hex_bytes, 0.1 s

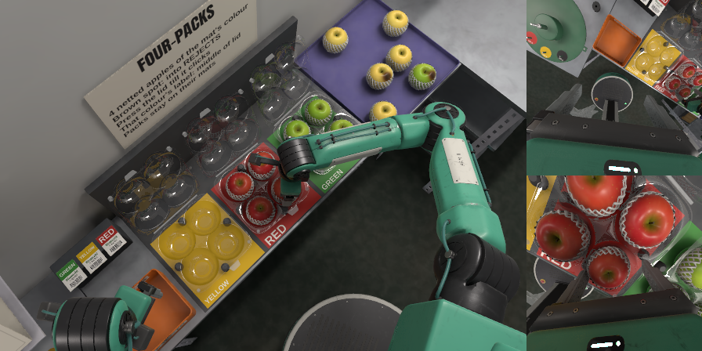R 57 1132 362, -6 100 2, 2 -2 100, 94. L -213 787 0, 0 100 0, 40 0 92, 110. Base. Camera 1193, 0 95 32, 100 0 0

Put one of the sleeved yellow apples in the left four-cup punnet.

804804794800800800264800800800800800800000800800800
